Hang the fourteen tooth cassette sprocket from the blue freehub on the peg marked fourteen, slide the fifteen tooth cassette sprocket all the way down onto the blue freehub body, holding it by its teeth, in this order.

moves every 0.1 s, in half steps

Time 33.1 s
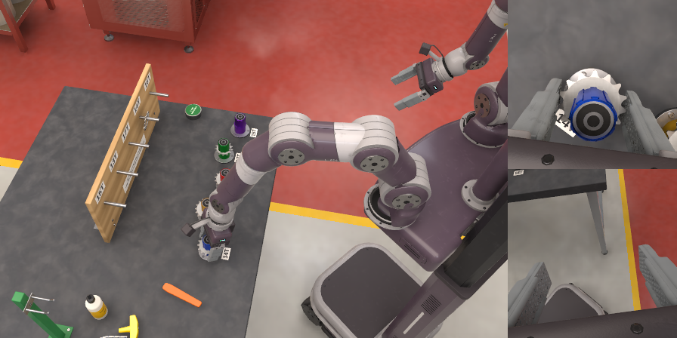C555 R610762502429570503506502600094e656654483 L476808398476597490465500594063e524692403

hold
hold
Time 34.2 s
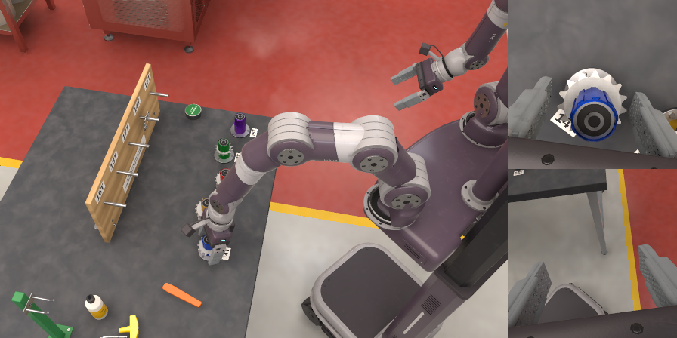C555 R610762502429571503506502600094e656654483 L476808398476597491465500594082e524691403

hold
L502492501
L502480501
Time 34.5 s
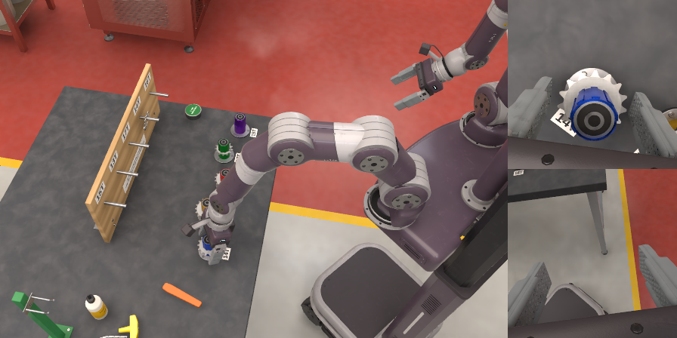C555 R610762502429571503506502600094e656654483 L476807398476597491465500593082e524691403

L502460501
L503442500
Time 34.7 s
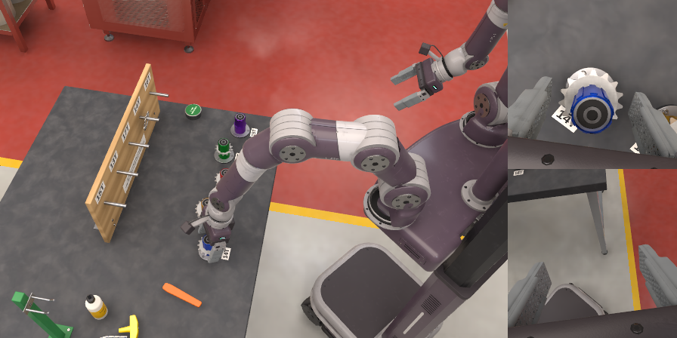C555 R609762502429571503506502600094e656654483 L476803398476597491465500594082e525688403

L512428501
L526420502
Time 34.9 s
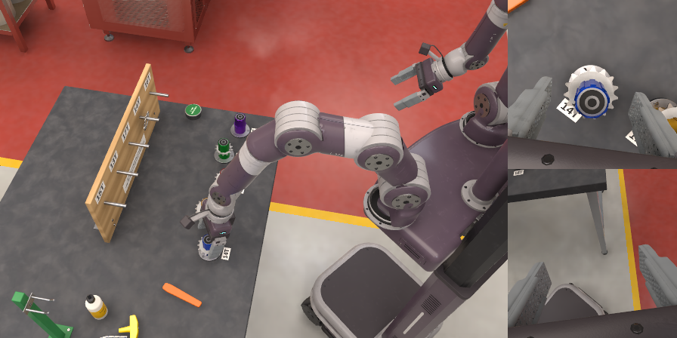C555 R609762502429571503506502600094e656654483 L476796399476597490465500593082e528681403

L536422505
L544434505
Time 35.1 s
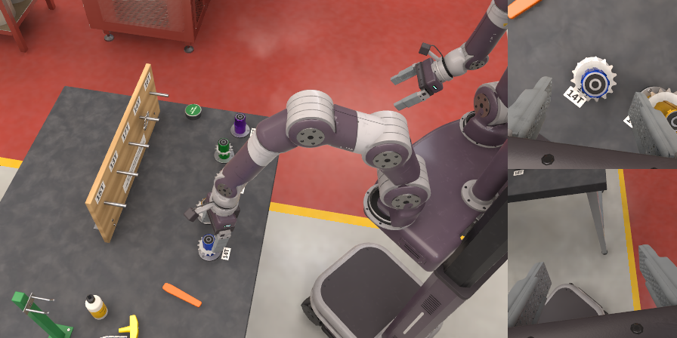C555 R610762502429571503506502600094e656654483 L480787399475596490465500594082e533674403

L536450505
L525468504
